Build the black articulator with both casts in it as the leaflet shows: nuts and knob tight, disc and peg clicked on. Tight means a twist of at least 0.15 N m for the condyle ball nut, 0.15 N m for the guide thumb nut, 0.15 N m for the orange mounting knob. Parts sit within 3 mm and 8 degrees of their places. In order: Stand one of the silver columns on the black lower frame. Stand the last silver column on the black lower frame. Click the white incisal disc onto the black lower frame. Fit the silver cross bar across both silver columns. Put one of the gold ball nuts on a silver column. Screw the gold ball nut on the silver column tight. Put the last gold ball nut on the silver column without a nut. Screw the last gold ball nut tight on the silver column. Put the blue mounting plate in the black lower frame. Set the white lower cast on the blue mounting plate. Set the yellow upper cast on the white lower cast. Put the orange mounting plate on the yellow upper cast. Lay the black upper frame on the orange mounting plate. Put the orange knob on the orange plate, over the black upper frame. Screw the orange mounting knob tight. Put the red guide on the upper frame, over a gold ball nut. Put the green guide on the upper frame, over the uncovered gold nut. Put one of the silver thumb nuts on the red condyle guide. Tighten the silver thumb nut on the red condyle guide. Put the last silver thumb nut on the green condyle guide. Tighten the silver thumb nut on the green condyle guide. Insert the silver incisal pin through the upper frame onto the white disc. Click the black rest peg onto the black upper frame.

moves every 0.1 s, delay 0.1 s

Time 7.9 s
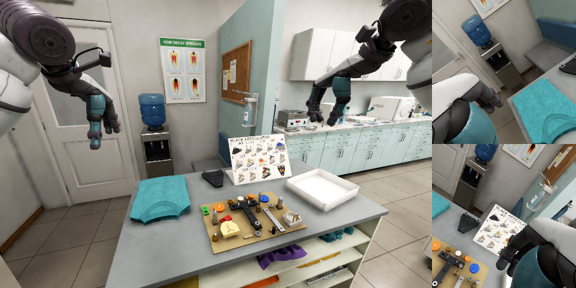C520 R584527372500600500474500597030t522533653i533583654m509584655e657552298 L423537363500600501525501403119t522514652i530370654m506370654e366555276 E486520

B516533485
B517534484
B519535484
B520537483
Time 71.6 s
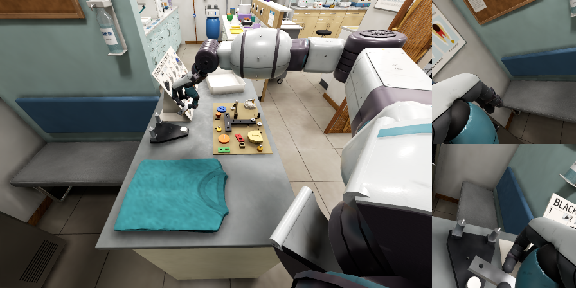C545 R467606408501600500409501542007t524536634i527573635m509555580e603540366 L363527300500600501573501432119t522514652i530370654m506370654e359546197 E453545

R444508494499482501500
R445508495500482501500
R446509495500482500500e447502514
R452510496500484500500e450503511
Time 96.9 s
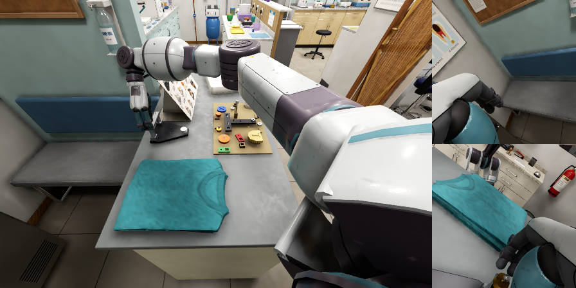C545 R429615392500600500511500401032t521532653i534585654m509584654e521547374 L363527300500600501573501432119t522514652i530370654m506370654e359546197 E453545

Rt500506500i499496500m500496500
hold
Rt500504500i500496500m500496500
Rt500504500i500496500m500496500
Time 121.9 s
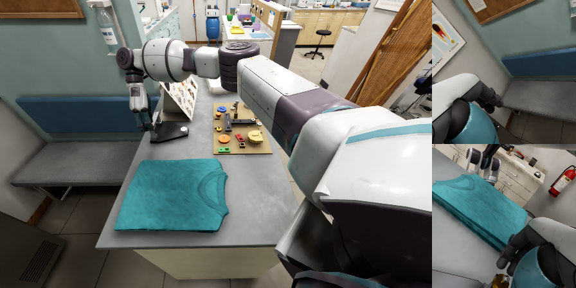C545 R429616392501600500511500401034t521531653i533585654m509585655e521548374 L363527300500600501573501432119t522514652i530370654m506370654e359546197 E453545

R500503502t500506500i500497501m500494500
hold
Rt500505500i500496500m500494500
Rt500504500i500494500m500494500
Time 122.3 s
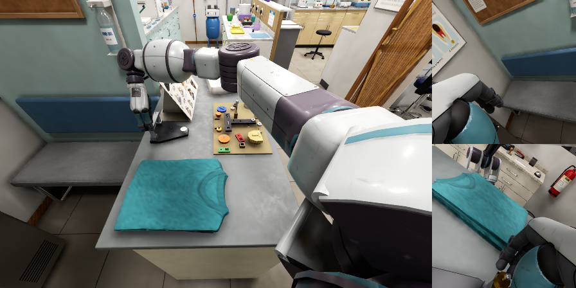C545 R429617392500600500511500401025t521536653i533583655m509579655e521549374 L363527300500600501573501432119t522514652i530370654m506370654e359546196 E453545

Rt500504500i500494500m500494500
Rt500499500i500494500m500500499
Rt500501500i500498500m500497499
Rt501509498i500496499m500494498
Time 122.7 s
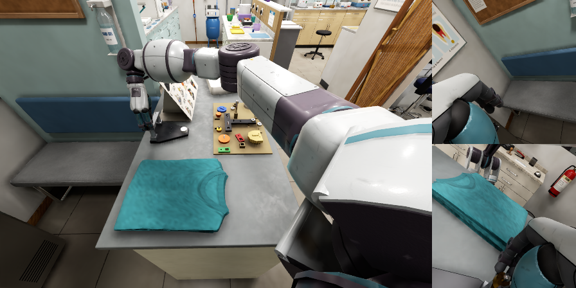C545 R429617392500600500511500401020t521536654i534577655m509577655e521549374 L363527300500600501573501432119t522514652i530370654m506370654e359546197 E453545

Rt502516496i499495498m499492497
R501500500500503500500i499494498
R501500500500512500500t501515496i499493498m499492497
R501500500500524500500
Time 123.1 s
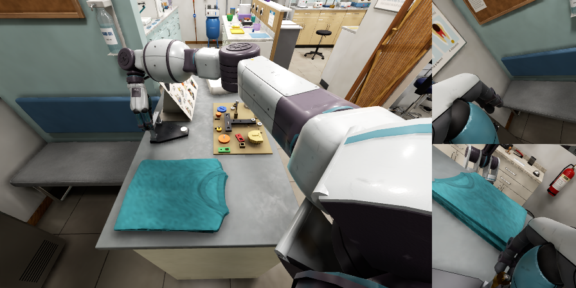C545 R429617392500600500508500400017t521539653i534577655m509575655e521549374 L363527300500600501573500432119t522514652i530370654m506370654e359546197 E453545

R501500500501538501500t501515496e543499508
R502500501500549501500t502517495i498492497m500491497
R502500500500555501500t502519494i498491497m500491496e565495507
R502500499500555502500t502520494i498490497m500490496
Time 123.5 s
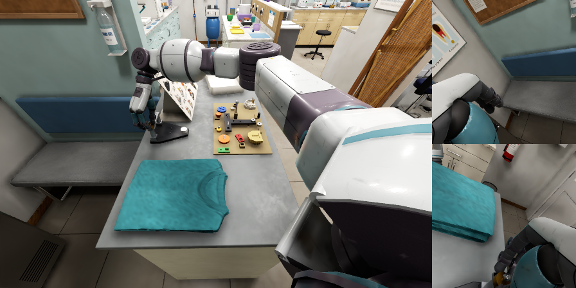C545 R429617393502600501454501411016t521539653i534576655m509574655e536549377 L363527300500600501573501432119t522514652i530370654m506370654e359546196 E453545

R501499499500550503500e558489501
R501499499500546503500
R500499499500541503500
R500499499500536502500e528485498
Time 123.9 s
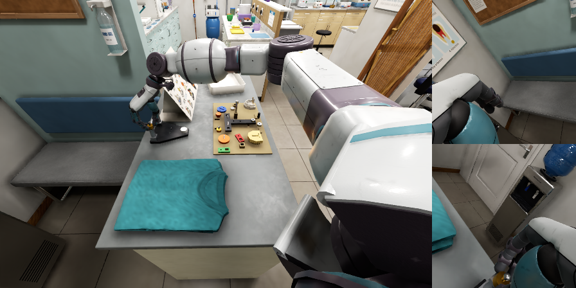C545 R430617392502600500408502460016t521540653i534577655m509575655e557545377 L363527300500600501573501432119t522514652i530370654m506370654e359546196 E453545

R500499499500532502500
R500499499500531502500
R500499498500531501500
R500499498501530501500
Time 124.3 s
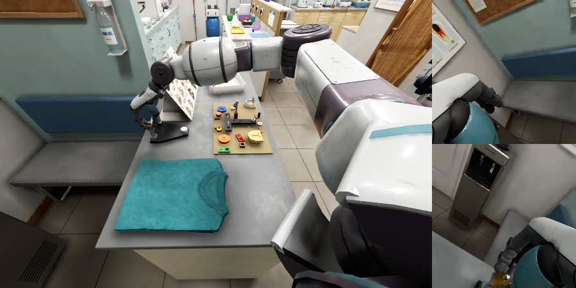C545 R430617392501600500400501505016t521540653i534577655m509575655e565539377 L363527300500600501573500432119t522514652i530370654m506370654e359546196 E453545

R500499499501530500500
R499499499501531500500
R499499499501533501500
R499499499501536501500
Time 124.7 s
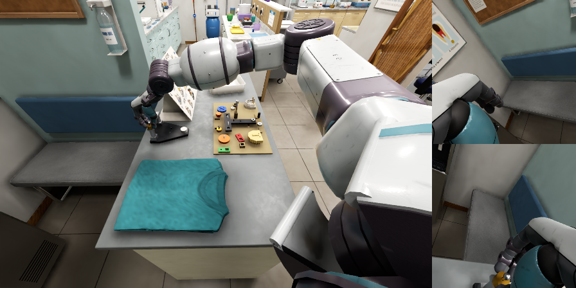C545 R430617392501600499411501546016t521540653i534576655m509575655e566537376 L363527300500600501573500432119t522514652i530370654m506370654e359546197 E453545

R499499499501539500500e480500502
R498499499501544500500
R498499499501550500500e456498502
R498500498501554500500
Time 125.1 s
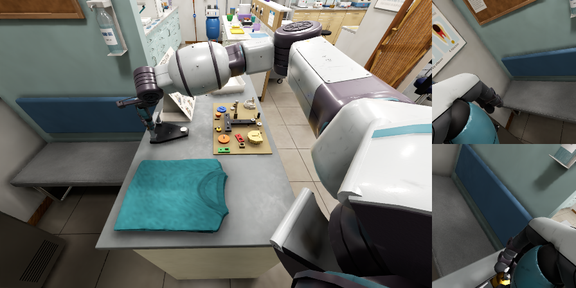C545 R430617392499600499450500587016t521540653i534577655m509575655e559538377 L363527300500600501573501432119t522514652i530370654m506370654e359546197 E453545

R497499499501553499500e443500499
R498499499501544498500
R498499499501532498500
R499499499501517498500t503519494i498489496
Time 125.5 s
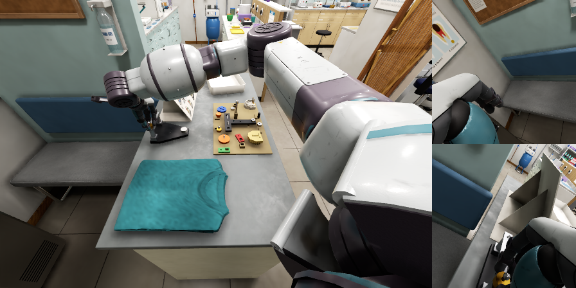C545 R430617392499600500514501599016t521540653i534576655m509575655e541539377 L363527300500600501573500432119t522514652i530370654m506370654e359546196 E453545

hold
Rt503516495i498491497m500492497
Rt503514496i498493497m500493497
hold
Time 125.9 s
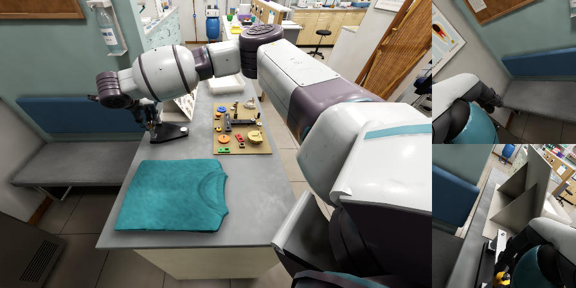C545 R429617391500600500524500597016t521539653i534576655m509575655e535540377 L363527300500600501573501432119t522514652i530370654m506370654e359546196 E453545

Ri498492498
hold
R500499500
hold
hold
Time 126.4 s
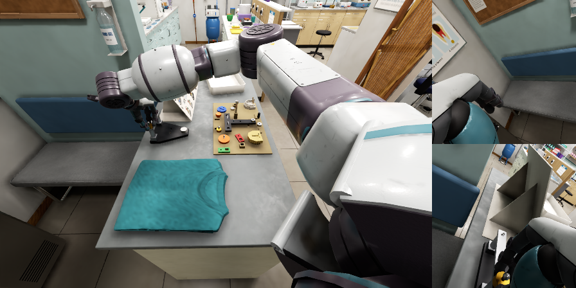C545 R429617391501600500524500597016t522539653i534577655m509575655e535539377 L363527300500600501573501432119t522514652i530370654m506370654e359546196 E453545

R500499500t501510497i499494498m500495498
R499498500500501501500t500503499i500498499m500499499
Rt500499500i500501500m500501500
R499497500
R499497500i500501500
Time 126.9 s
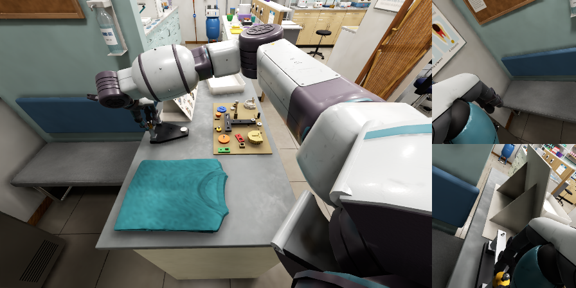C546 R429617391500600500524500597019t521538653i535578655m509576655e535539377 L363527300500600501573500432119t522514652i530370654m506370654e359546196 E453545

R499497500500498500500t500499500i500501500m500501500
R500499500500492500500t500497500i500503500m500503500
R500499500500484500500t500493500i499506500m500508499e516495502
R501500500500474500500i499506500m500510499
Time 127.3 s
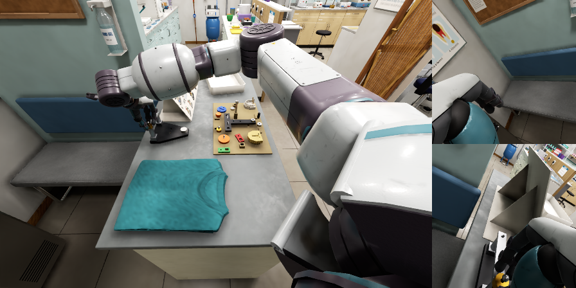C545 R429616392500600500520500598022t521536653i534580655m509578656e536539377 L363527300500600501573501432119t522514652i530370654m506370654e359546196 E453545

R501500500500465500500t500497500m500506499e536495502
R502500501500455500500i500501500m500501500
R502500501500448501500e553498500
R503501500499448501500e548496498
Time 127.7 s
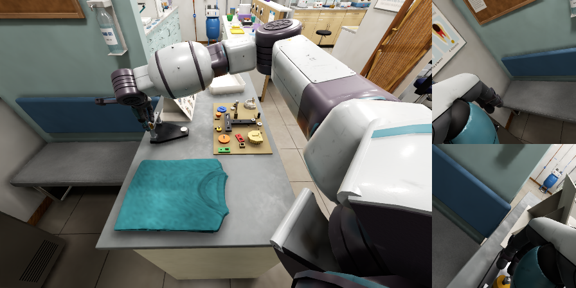C545 R429616392501600500474500597035t521531653i533585655m509586654e549537378 L363527300500600501573501432119t522514652i530370654m506370654e359546196 E453545

R502500501499453501500m500499500
R499497501499458502500e527495497
R501502500499463501500
R500500501499467501500
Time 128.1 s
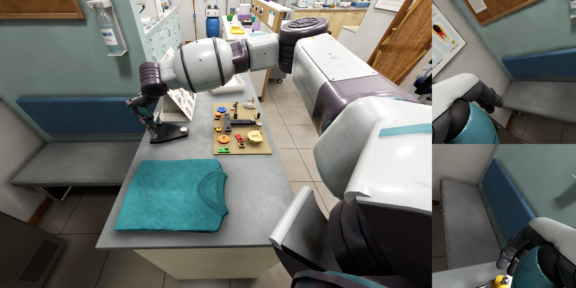C545 R429616391501600501420501560034t521531653i534585655m509585655e563536377 L363527300500600501573501432119t522514652i530370654m506370654e359546196 E453545

R500499502499469501500e506500499
R501501502499470501500
R501500502499470501500
R500500501499470500500e497523501
